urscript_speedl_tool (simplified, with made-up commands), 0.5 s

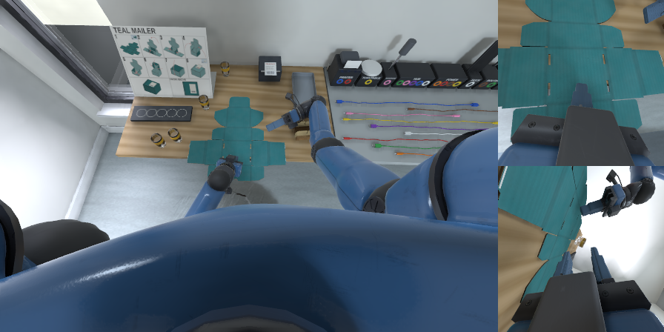R 91 695 462, -90 24 -35, -1 -84 -54, 38. L -61 752 332, 17 73 66, 97 0 -24, 0. Base. Camera 1562, 0 93 37, 100 0 0

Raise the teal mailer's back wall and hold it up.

right: speedl(in_tool([0.004, 0.001, -0.005, 0.02, 0.01, -0.07]), a=5)
right: rq_move(152)
left: speedl(in_tool([-0.021, 0.009, 0.010, 0.01, 0.00, -0.01]), a=5)
left: rq_move(251)
set_base([0.000, 0.000, 0.000])
